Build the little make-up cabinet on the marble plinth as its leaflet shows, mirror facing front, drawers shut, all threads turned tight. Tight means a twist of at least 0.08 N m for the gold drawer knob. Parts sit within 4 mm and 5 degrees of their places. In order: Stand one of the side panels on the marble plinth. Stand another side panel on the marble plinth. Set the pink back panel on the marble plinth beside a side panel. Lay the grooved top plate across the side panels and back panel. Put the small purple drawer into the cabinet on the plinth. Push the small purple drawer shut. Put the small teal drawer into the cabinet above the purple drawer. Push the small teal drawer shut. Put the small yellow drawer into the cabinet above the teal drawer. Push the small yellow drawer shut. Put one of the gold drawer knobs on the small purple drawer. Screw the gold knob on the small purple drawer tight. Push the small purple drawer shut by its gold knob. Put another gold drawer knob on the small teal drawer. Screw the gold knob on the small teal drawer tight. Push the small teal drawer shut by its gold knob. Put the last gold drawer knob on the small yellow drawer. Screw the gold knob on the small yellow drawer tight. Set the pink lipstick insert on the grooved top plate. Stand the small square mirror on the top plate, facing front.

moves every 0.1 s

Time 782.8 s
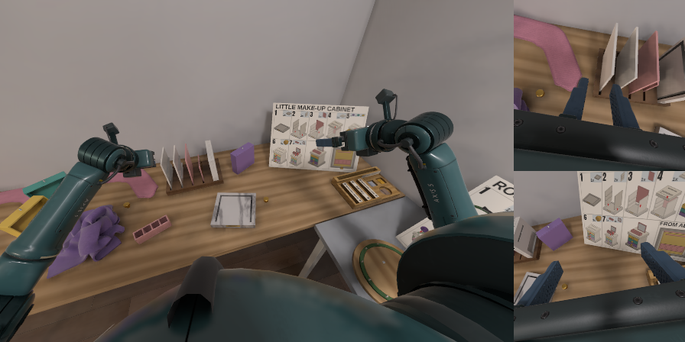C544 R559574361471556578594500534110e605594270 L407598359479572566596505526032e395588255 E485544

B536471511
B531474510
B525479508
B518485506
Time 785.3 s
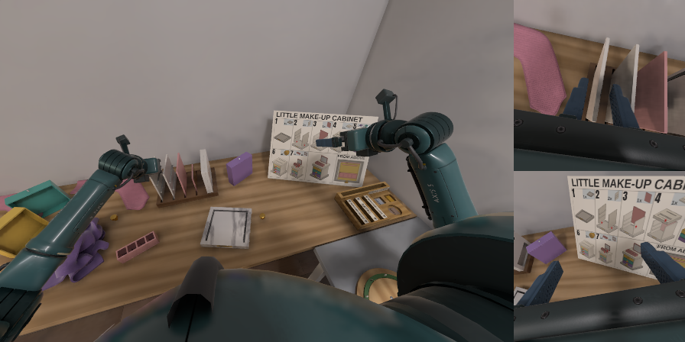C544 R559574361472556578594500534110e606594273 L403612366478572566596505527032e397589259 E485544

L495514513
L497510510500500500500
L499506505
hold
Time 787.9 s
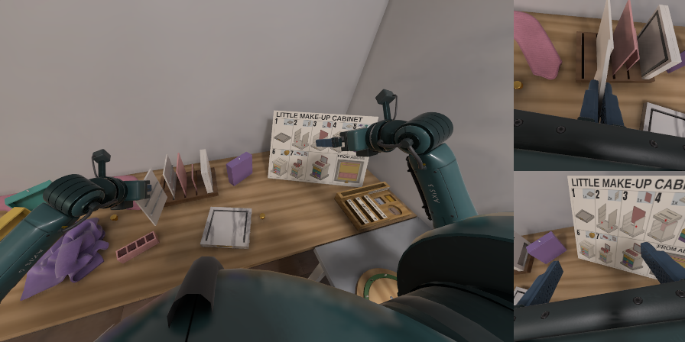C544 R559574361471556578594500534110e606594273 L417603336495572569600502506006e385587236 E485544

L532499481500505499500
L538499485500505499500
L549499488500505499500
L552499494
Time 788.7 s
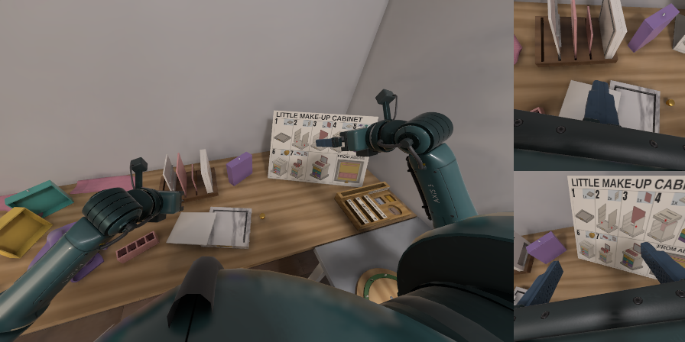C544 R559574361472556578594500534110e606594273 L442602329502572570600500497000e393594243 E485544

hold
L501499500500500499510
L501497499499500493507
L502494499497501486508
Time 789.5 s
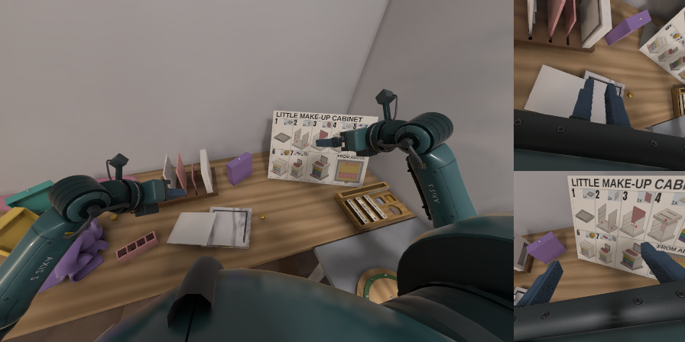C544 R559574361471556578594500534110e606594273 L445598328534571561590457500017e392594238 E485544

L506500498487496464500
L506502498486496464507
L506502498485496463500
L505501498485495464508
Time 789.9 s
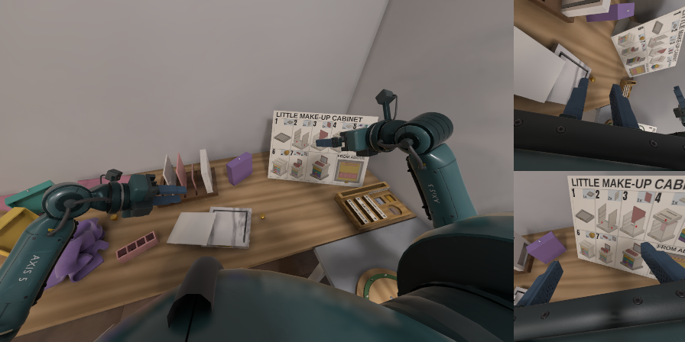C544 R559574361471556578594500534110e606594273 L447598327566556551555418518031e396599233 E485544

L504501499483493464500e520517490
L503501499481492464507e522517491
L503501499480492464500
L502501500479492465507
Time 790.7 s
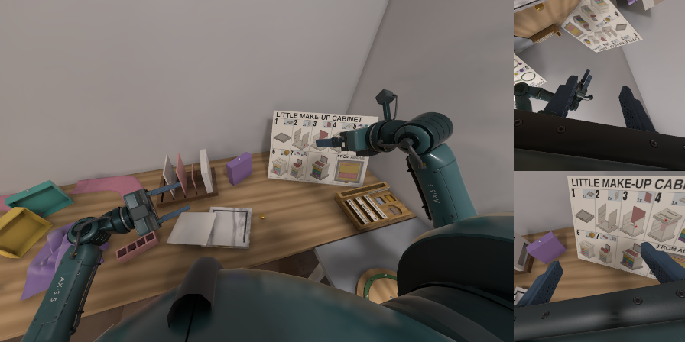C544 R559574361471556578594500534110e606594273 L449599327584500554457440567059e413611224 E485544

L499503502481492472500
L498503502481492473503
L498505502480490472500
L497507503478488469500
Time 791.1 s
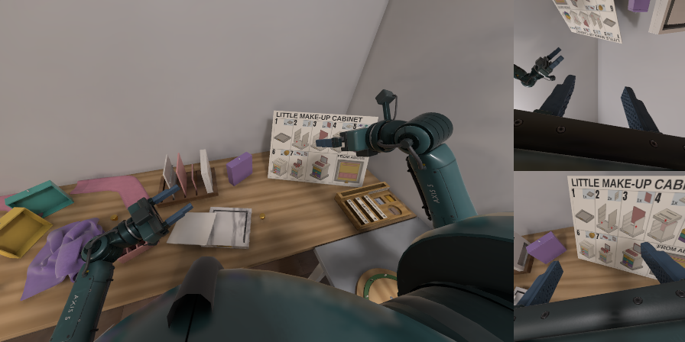C544 R559574361471556578594500534110e606594272 L448601328573485567431485571066e422614217 E485544

L496510503476487467500
L496511503476487468503e522503478
L496512503476487468500e519501479
L496513503476487468500
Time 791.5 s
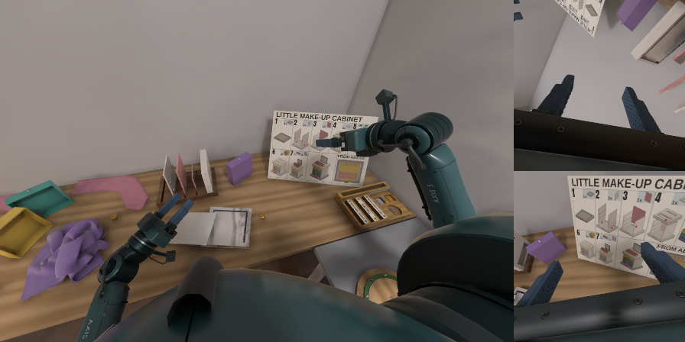C544 R559574361471556578594500534110e606594272 L447606329549483586426543551069e431616208 E485544

L496513502476487468500
L497514502476487469500
L498512501479488472500
L497510500483490476503e430476512
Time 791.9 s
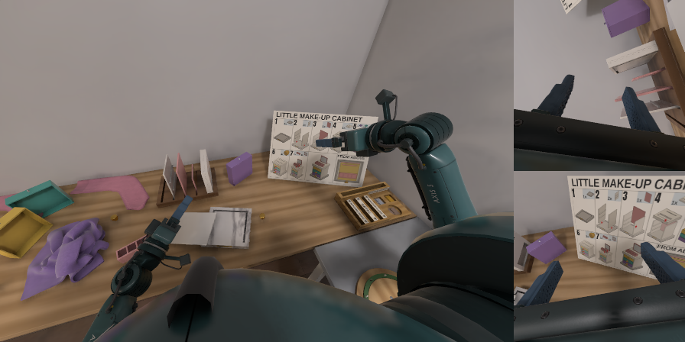C544 R559574361471556578594500534110e606594273 L446611330527497596448584517069e418611204 E485544

L496511500484491478500e445477518
L496515500481489475500e468485517
L497516499479488473500e483492514
L499514499482491477500
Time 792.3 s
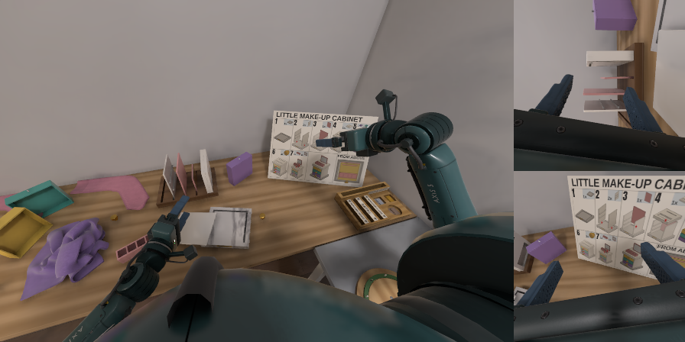C544 R559574361471556578594500534110e606594273 L444616330513515598482597487072e402604210 E485544

L500509499487494484500
L500504500493496491500
L500502500
L500500500
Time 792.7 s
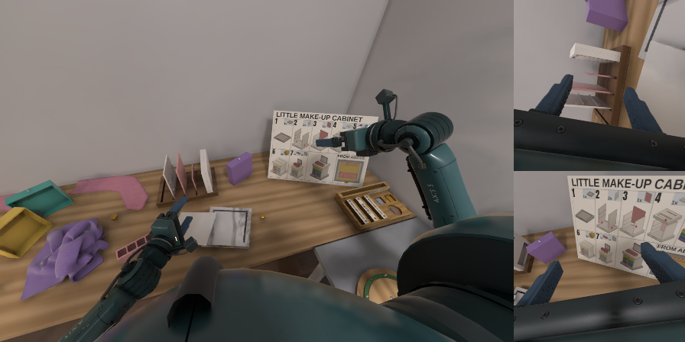C544 R559574361471556578594500534110e606594273 L444619330510525596498597475072e401604212 E485544

hold
hold
hold
B496500500
B485499500
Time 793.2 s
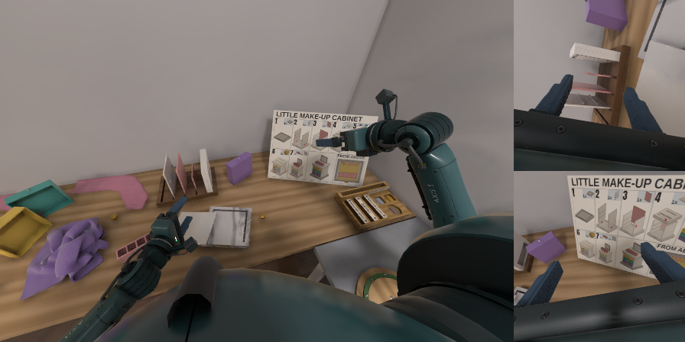C545 R559574361472556578594500534110e606594273 L444619329510525596498597475072e401604212 E485544

B469498501
B457498501
B452498501
B457498501
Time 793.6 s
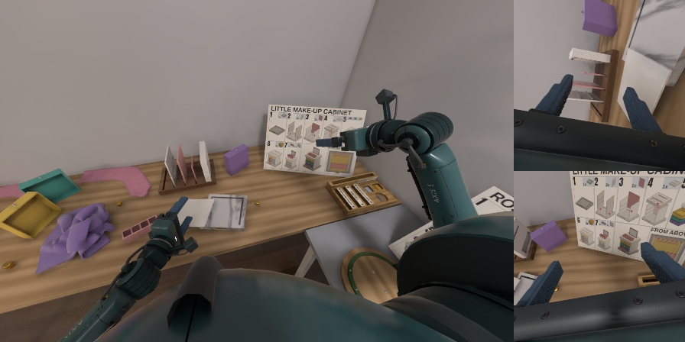C544 R559574361471556578594500534110e606594275 L444619330510525596498597475072e400604215 E485544

B471498501
B489499500
hold
hold
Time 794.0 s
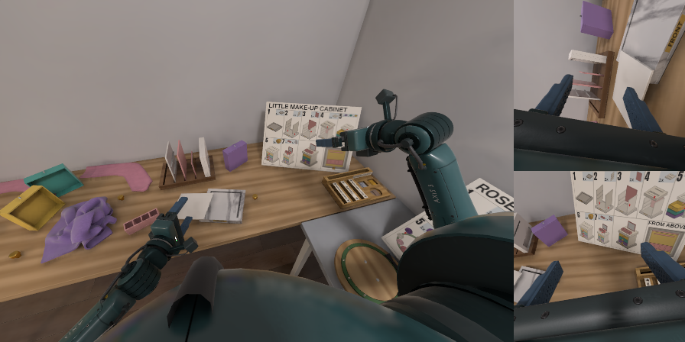C544 R559574361472556578594500534110e606594272 L444619329510525596498597475072e401604211 E485544

hold
hold
hold
L500501500
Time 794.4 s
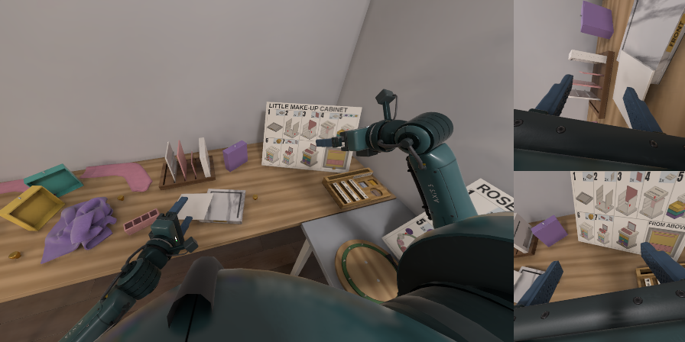C544 R559574361471556578594500534110e606594273 L444619330510525596498597475072e401604212 E485544

L499507500e508505495
L499515499e515508490
L499521498e517509489
L498522499
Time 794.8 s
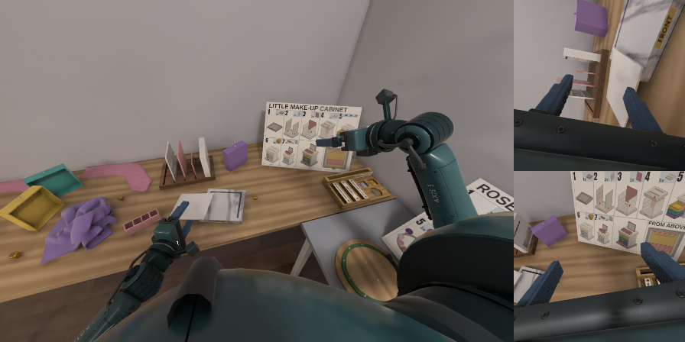C544 R559574361471556578594500534110e606594273 L444626329510525596498597475072e406606209 E485544

L498521499
L498517499
L499510499
hold
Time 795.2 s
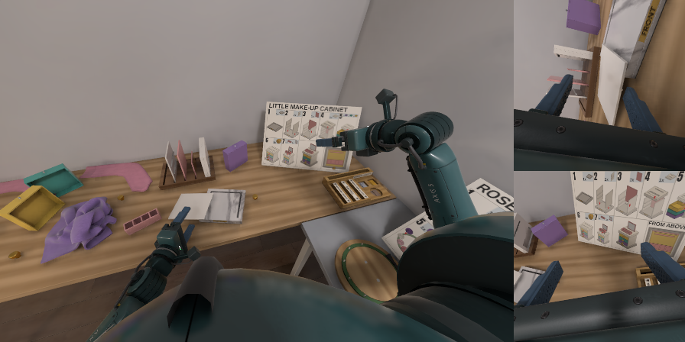C544 R559574361471556578594500534110e606594273 L443631329510525596498597475072e410609207 E485544

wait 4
L500499501
hold
hold
hold
L500501501
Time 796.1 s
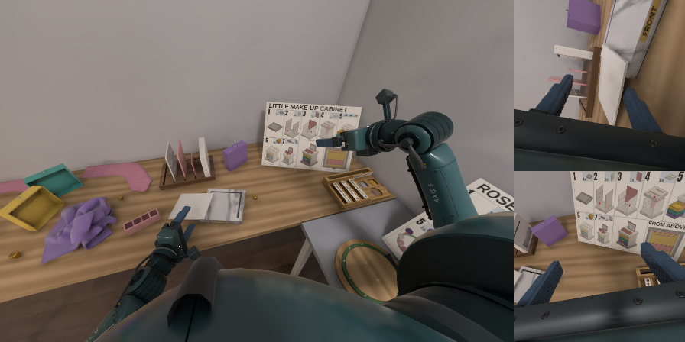C544 R559574361471556578594500534110e606594273 L443631329510525596498597475072e410609207 E485544

L500503503
L500504504
L500504504
L500504504
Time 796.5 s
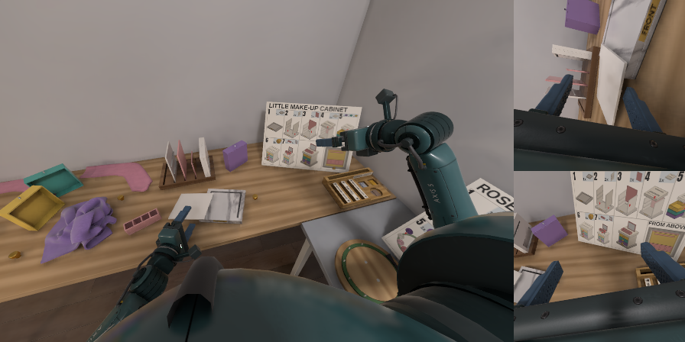C544 R559574361471556578594500534110e606594273 L443633330510525596498597475072e411609208 E485544

L500503505
L500503505
L500504504
L500504504
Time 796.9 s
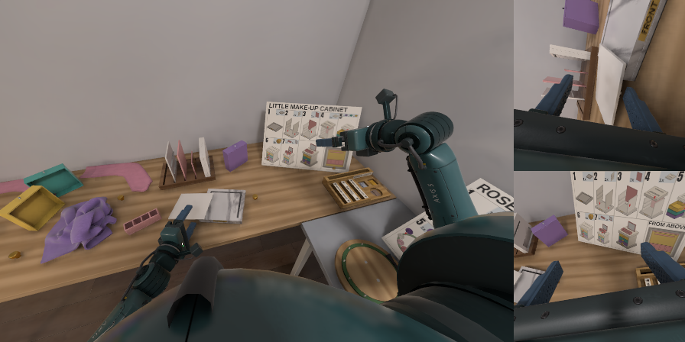C544 R559574361471556578594500534110e606594273 L443634332510525596498597475072e412610210 E485544

L500502505
L500502506
L501502506
L501502506
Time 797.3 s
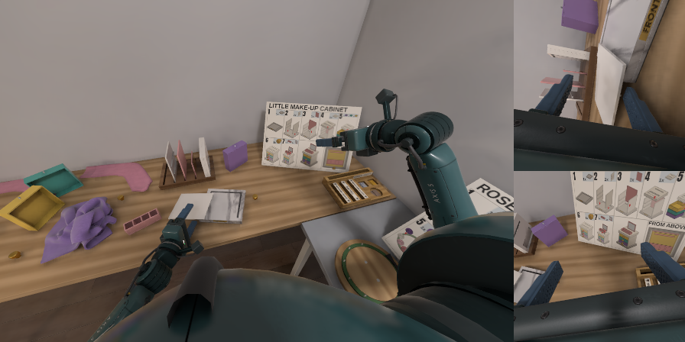C544 R559574361471556578594500534110e606594273 L443635335510525596498597475072e413611212 E485544

L501502505
L500501505
L500501505
L501501506
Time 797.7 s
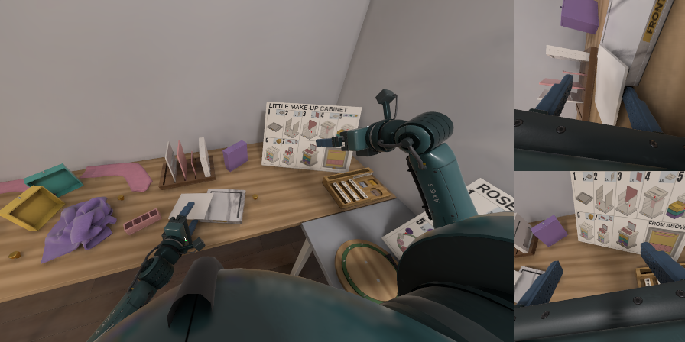C544 R559574361471556578594500534110e606594273 L443636337510525596498597475072e414611214 E485544

L501502506
L501502505
hold
L500500501
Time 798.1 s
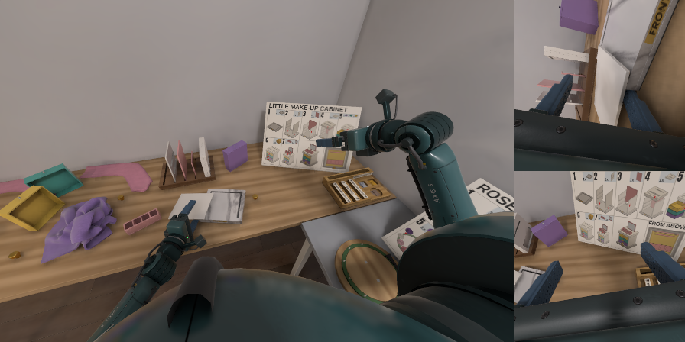C544 R559574361471556578594500534110e606594273 L444636339510525596498597475072e415612216 E485544

hold
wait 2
L500500500500501501460
L500500500500501501460
L500500500500500500460
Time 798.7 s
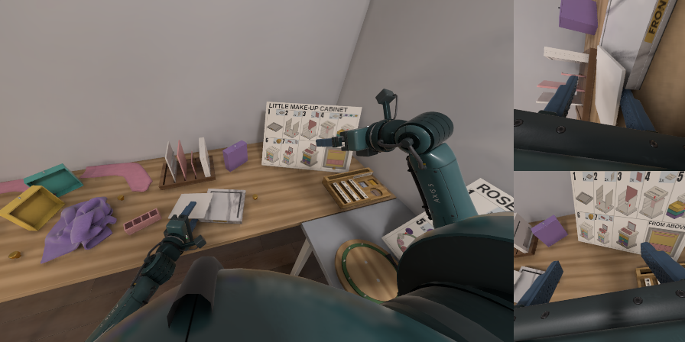C544 R559574361471556578594500534110e606594273 L444636339510526596497597475055e414611216 E485544

L500500500501500500460
L500499500501500500460
L500500500500500500460
hold
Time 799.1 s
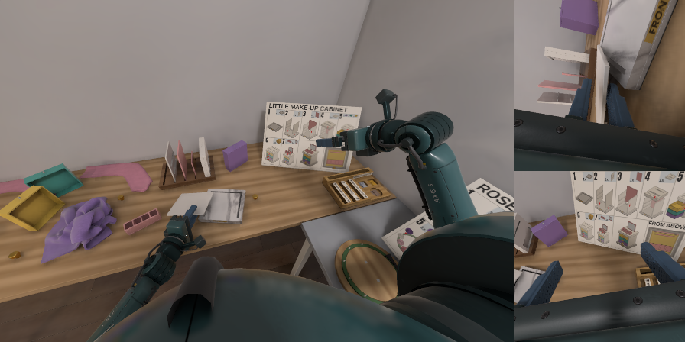C544 R559574361471556578594500534110e606594273 L444636339510525596497597475019e415612216 E485544

hold
hold
hold
hold
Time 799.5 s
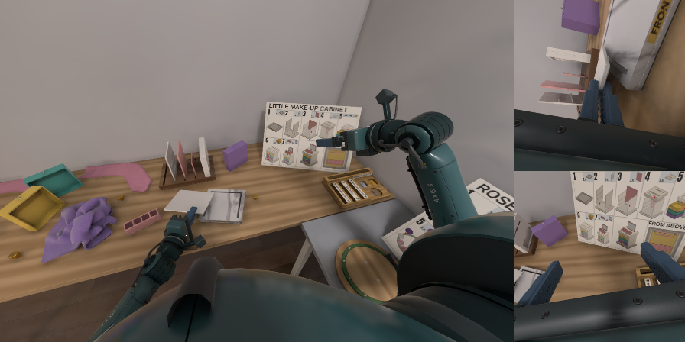C544 R559574361471556578594500534110e606594273 L444636339510524597497597476005e415612216 E485544

L500502499
hold
hold
L500492499
L500482499
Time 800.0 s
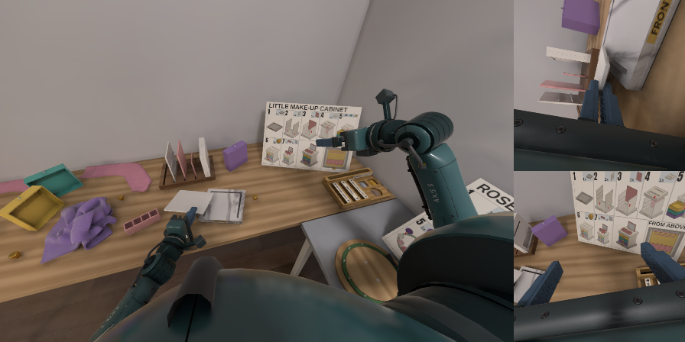C544 R559574361471556578594500534110e606594273 L444635339510525596498597475005e414611216 E485544

L500469501500501503500
L500465501502502509500
L502472501504506525500e474485514
L503483500506510541500e473482517
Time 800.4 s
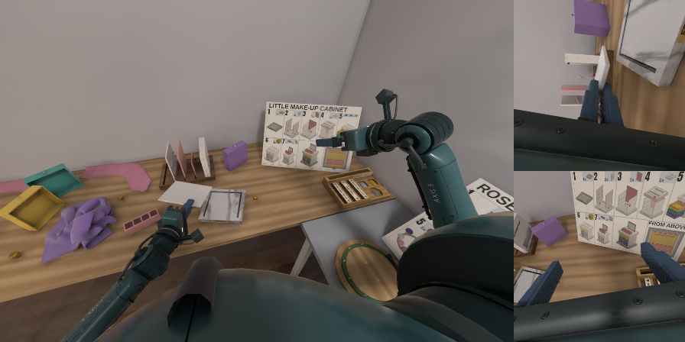C544 R559574361471556578594500534110e606594273 L444623339509525596480595477005e403606220 E485544

L503490501507512549500
L503493501506512551500
L503493501506512551500
L503493500506512550500e482482519
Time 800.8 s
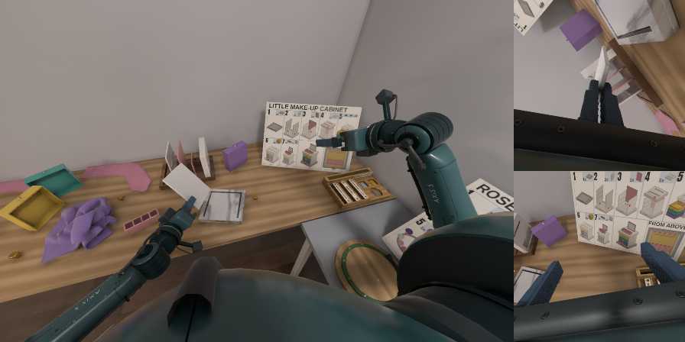C544 R559574361472556578594500534110e606594273 L445619339509523597418557494005e394599227 E485544

L503493500507512551500e484482519
L503494501507511551500e487484518
L503494501507510551500e490485518
L503493500507509550500
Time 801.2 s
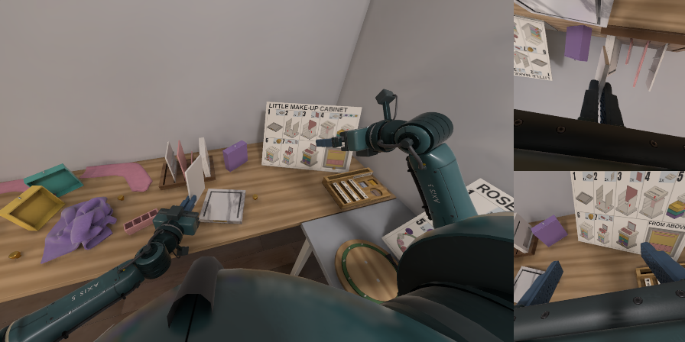C544 R559574361472556578594500534110e606594273 L446617340508520598402485511005e389592235 E485544

L503493500507509551500
L503493501506509551500
L503493501506509551500e494486517
L503493501507508551500e495486517
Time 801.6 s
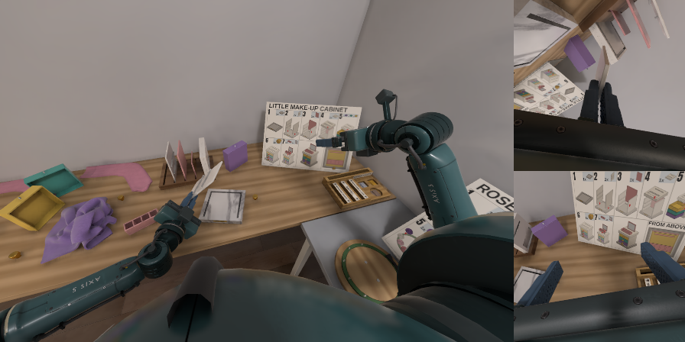C544 R559574361472556578594500534110e606594273 L448614340507517598441421518005e386586242 E485544

L503493501508507551500e497488516
L503493501507507551500e498489515
L503493500506506551500e499489515
L503492500507505551500e500489515
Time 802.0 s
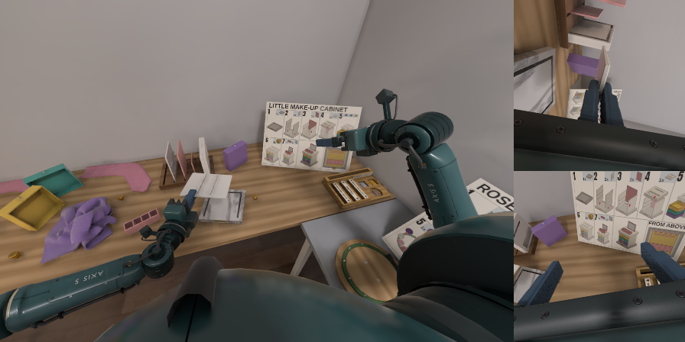C544 R559574361472556578594500534110e606594273 L449611340505513599514402512005e385581249 E485544

L503493501507504551500
L502493501507503552500
L503493501507503551500
L503493501507503551500e502488516
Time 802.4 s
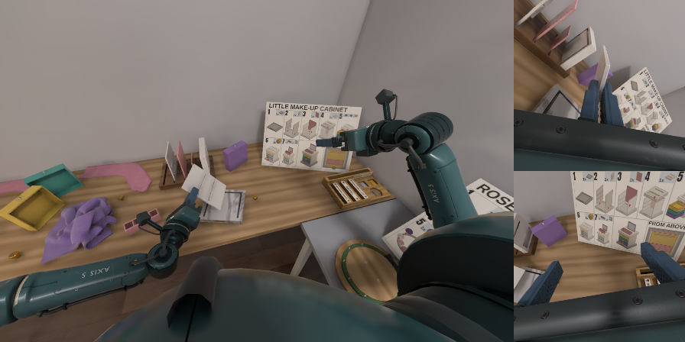C544 R559574361472556578594500534110e606594273 L450608340503506600578438502005e386577255 E485544

L503496501506503551500e503488517
L503500501506502546500e504491514
L502509500504502531500
L501514500502501515500
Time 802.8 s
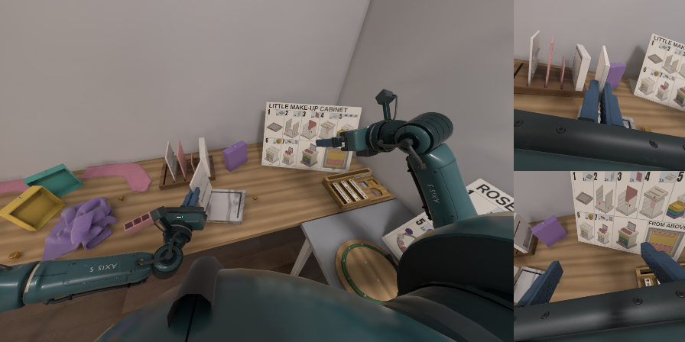C544 R559574361471556578594500534110e606594272 L451609341504501600600497496005e387574260 E485544

L500512499
hold
L500500500500500500500
hold
L500500500
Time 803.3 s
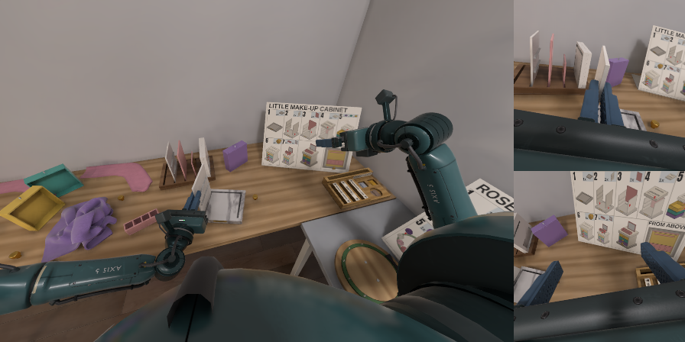C544 R559574361471556578594500534110e606594272 L451612340504501600600501496005e388575260 E485544

L501502500
L501504501501500500500
L501505501
L500506500
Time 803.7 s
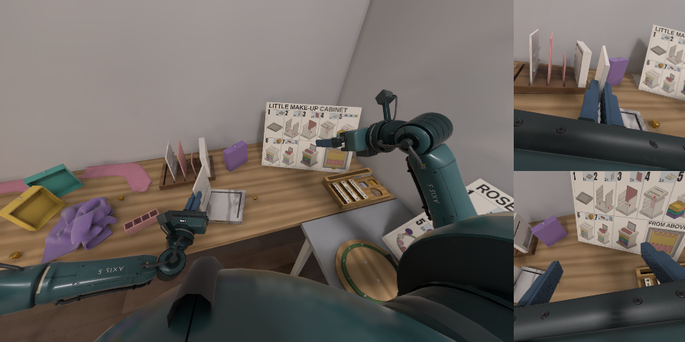C544 R559574361471556578594500534110e606594272 L451613341504500600600501496005e389576261 E485544

L500506500
L500505500
L500505500
L500506500
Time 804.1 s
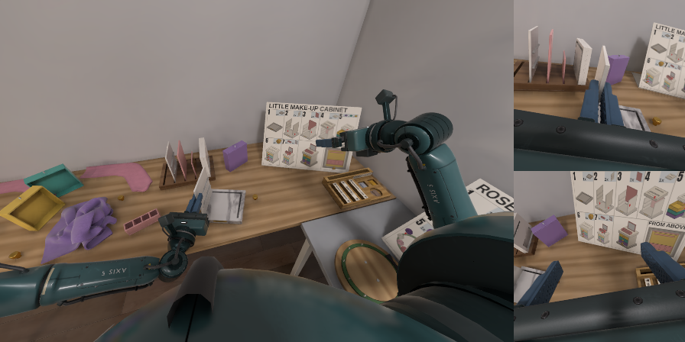C544 R559574361471556578594500534110e606594272 L451615341504500600600501496005e390577261 E485544

L500506500
L500506500
L500504500
L500502500
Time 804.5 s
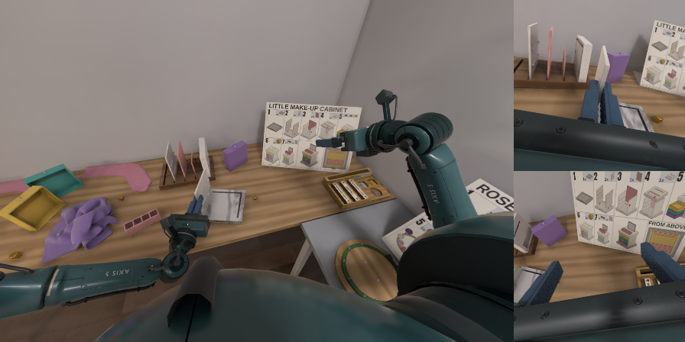C544 R559574361471556578594500534110e606594273 L451618341504500600600501496005e390579261 E485544

hold
hold
L500500500
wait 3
L500500500500500500516
hold
hold
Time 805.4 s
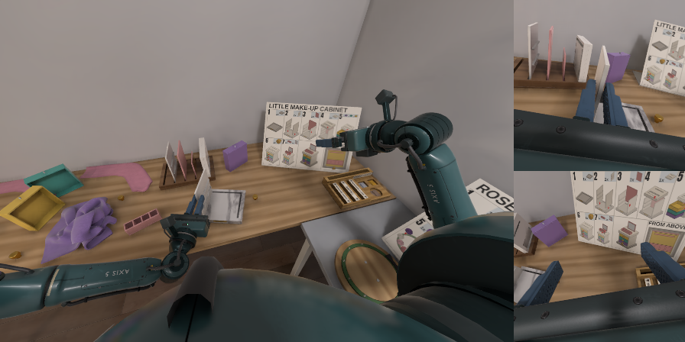C544 R559574361471556578594500534110e606594272 L451618341504500600600501496017e390579261 E485544

hold
L500500498
L500501491
L499502481
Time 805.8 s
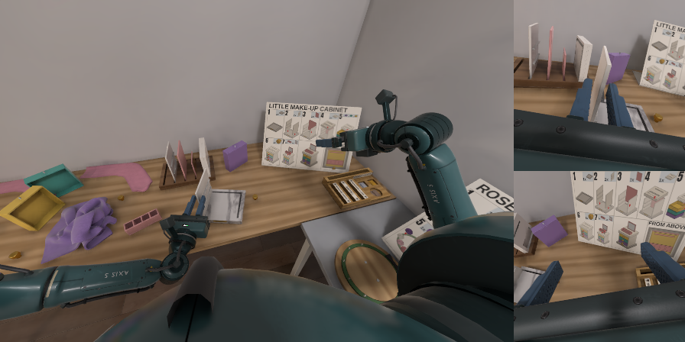C544 R559574361471556578594500534110e606594272 L451618339504500600600501496021e390579260 E485544

L498501470500499501500
L495499464498497502500
L490496469492490507500
L484493479486483512503e498498499
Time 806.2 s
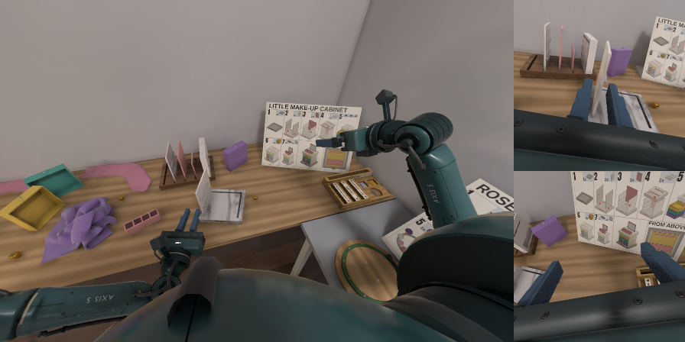C544 R559574361471556578594500534110e606594273 L449617326498505600600506502021e387580254 E485544

L480490489482479515500
L480490496481478515500
L479491501480479513500
L480490505480481510503
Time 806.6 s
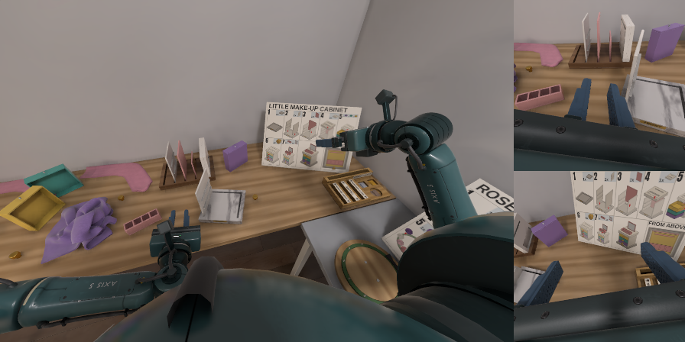C544 R559574361472556578594500534110e606594272 L441614323465528589592530527024e389579258 E485544

L481491511481484506500
L483492515483486502500
L481492520482486498500
L481491522480488494500
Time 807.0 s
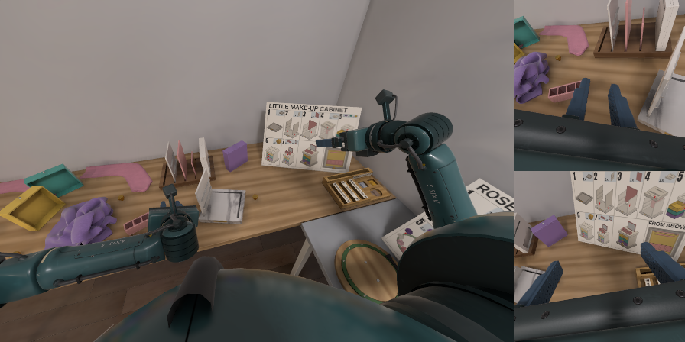C544 R559574361472556578594500534110e606594272 L432610329445548569583542536027e393577265 E485544

L483491522481491491500
L485492523484494489503
L485493530485496485500
L484492539486498482500
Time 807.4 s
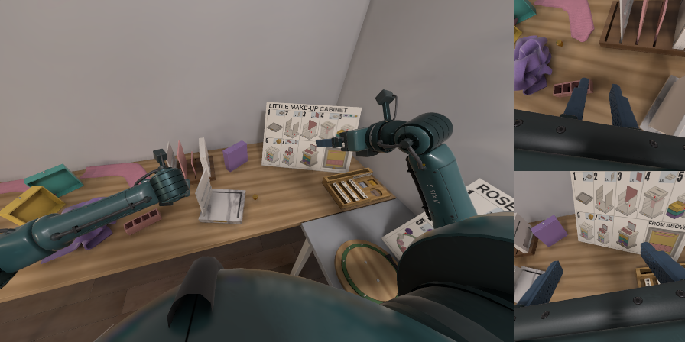C544 R559574361472556578594500534110e606594273 L425606340450572548586537535030e393571270 E485544

L484491545487501480500
L485491547489502479500
L486491545491503480500
L488492540493503483500
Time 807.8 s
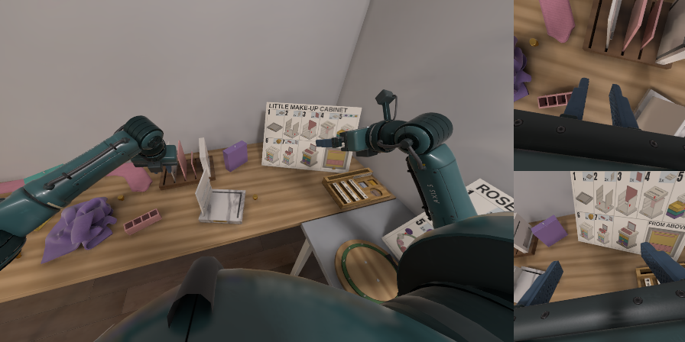C544 R559574361472556578594500534110e606594272 L419603359475591534595516528030e396564276 E485544

L491494529495502488500
L495496518497501492500
L497498509499501496500
hold
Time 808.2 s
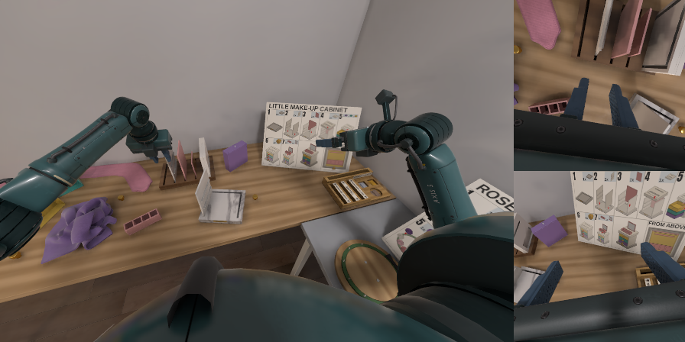C544 R559574361472556578594500534110e606594272 L416601368489595529597504526030e401561281 E485544

hold
hold
L500501500
hold
L500501500
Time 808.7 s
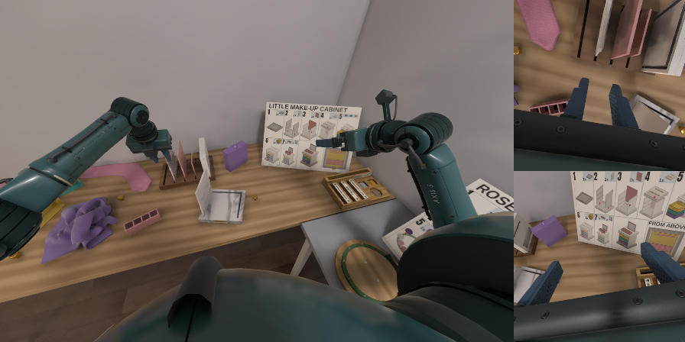C544 R559574361471556578594500534110e606594272 L416601368488595529597504526030e401561281 E485544

L500501500
hold
hold
B502500500
B511501500
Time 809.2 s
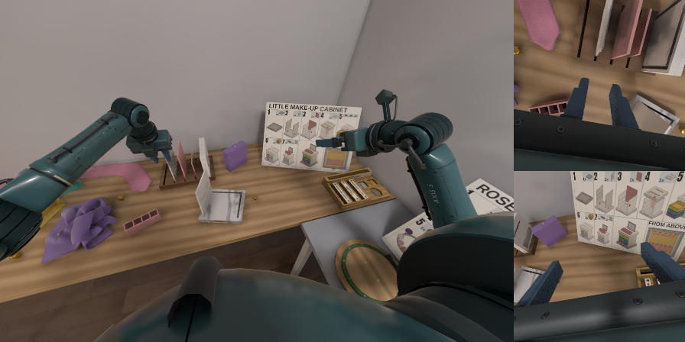C544 R559574361471556578594500534110e606594273 L416601368488595529597504526030e401561281 E485544

B526501500
B540502500
L499503503499500500500 B547502500
B544503500
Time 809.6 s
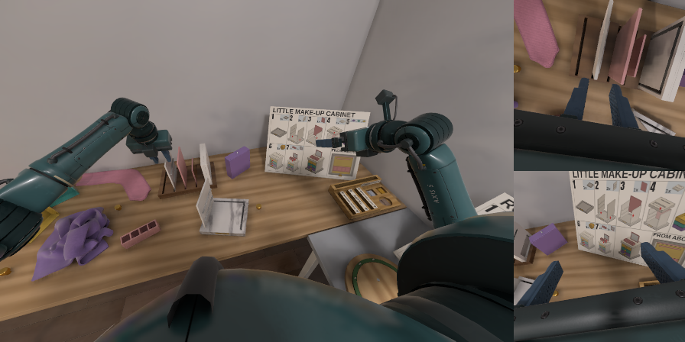C544 R559575361471556578594500534110e606594272 L416602368488595529597504526030e401561281 E485544

B533502500
B517501500
hold
hold
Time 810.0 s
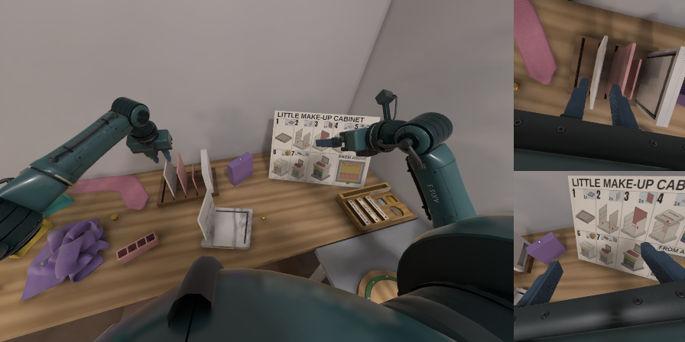C545 R559575361472556578594500534110e606594272 L416602368488595529597504526030e401561281 E485544

hold
hold
hold
hold
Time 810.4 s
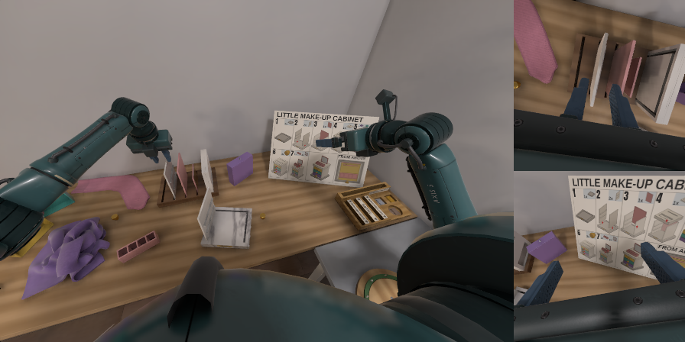C544 R559574361472556578594500534110e606594272 L416601368488595529597504526030e401561281 E485544

L499506501
L497513504
L496520506500499501500
L496522506
